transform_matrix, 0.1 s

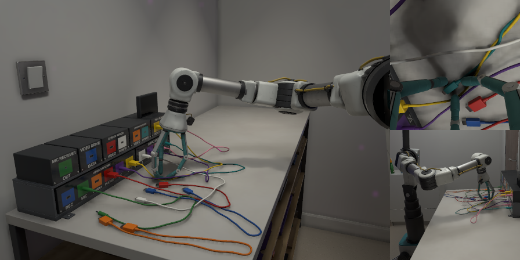R 640 -253 18, 21 12 -97, -71 70 -6, 27, tips 0 -20 199, 16 10 199, -18 10 199. Base. Camera 199 549 393, 37 -89 -25, -93 -38 -1
matrix: -0.675 -0.708 0.208 0.640 -0.700 0.703 0.125 -0.253 -0.234 -0.061 -0.970 0.018; gripper: 0.027; thumb: 0.000 -0.020 0.199; index: 0.016 0.010 0.199; middle: -0.018 0.010 0.199
base: 0.000 0.000 0.000

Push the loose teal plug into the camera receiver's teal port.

matrix: -0.675 -0.708 0.208 0.640 -0.700 0.703 0.125 -0.253 -0.234 -0.061 -0.970 0.017; index: 0.017 0.009 0.200
